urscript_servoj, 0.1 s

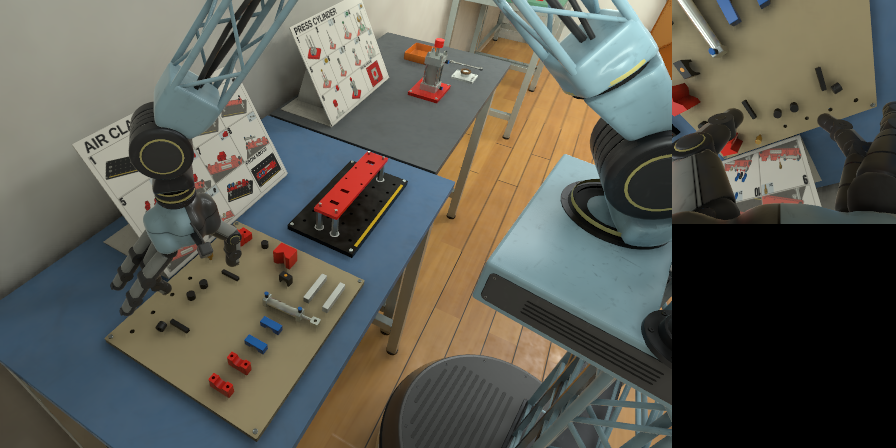R joints -24 45 19 101 -22 38 -16, 601 413 934, 0 -1 -100, 32 95 0, 103, tips 0 -68 176, 30 124 157, 0 58 178, -30 124 157. Torso joints 584. Camera 109 683 1547, 42 -60 -68, -79 -61 5
servoj([-0.4120, 0.7835, 0.3297, 1.7544, -0.3867, 0.6691, -0.2823])
rq_move(83)
set_thumb([0.000, -0.068, 0.176])
set_index([0.030, 0.124, 0.157])
set_middle([0.000, 0.058, 0.178])
set_ring([-0.030, 0.124, 0.157])
set_torso([0.584])

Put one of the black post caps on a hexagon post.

servoj([-0.4359, 0.7875, 0.3112, 1.7424, -0.3617, 0.6624, -0.2113])
rq_move(112)
set_thumb([0.000, -0.059, 0.176])
set_index([0.030, 0.125, 0.157])
set_middle([0.000, 0.047, 0.177])
set_ring([-0.030, 0.125, 0.157])
